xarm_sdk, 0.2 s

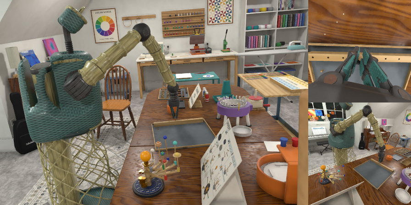R 732 57 838, 5 8 -99, 90 -44 1, 12. Base. Camera 132 -1646 1560, 24 92 -32, 96 -27 -8
arm.set_servo_cartesian([731.6, 57.3, 837.7, 179.3, -5.7, 63.9])
arm.set_gripper_position(91)
base.move(0.0, 0.0, 0.0)

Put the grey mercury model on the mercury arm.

arm.set_servo_cartesian([731.7, 56.5, 837.5, 179.4, -5.8, 63.9])
arm.set_gripper_position(0)
base.move(0.1, 0.0, 0.0)
